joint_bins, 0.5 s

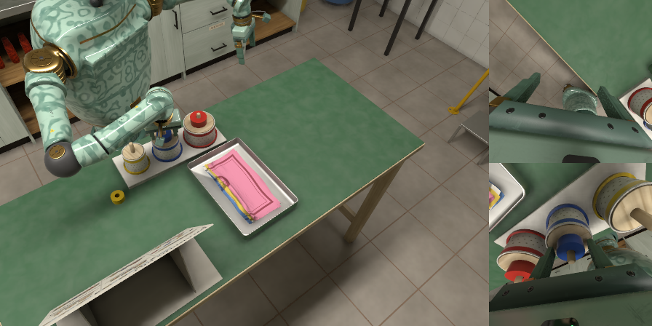R joints 87 42 -76 117 -117 111 -97, 393 -124 949, -22 21 -95, -70 -72 1, 62. L joints 82 67 -55 121 132 -131 -73, 450 330 1016, 18 3 -98, 17 -99 0, 110. Torso joints 276. Base. Camera 996 -743 1905, -26 54 -80, 87 49 5

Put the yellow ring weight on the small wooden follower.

143 129 129 125 133 139 120 143 128 128 128 128 128 128 128 255 128 128 128 128
